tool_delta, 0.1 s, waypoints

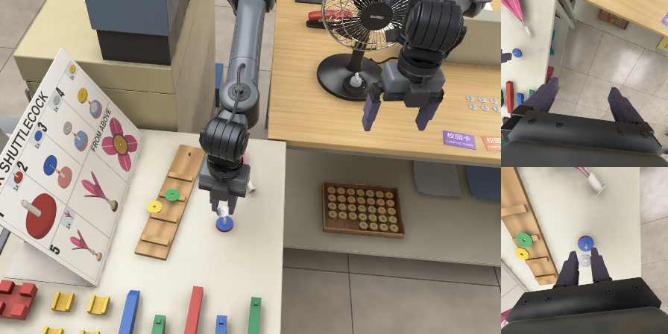R -11 838 577, 0 100 0, 98 0 -19, 25. L 304 616 625, 0 100 0, 100 0 7, 94. Base. Camera 917, 4 77 63, 100 -5 0

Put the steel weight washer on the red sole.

R499502499500500500494 L501500500500500500500 B500500500
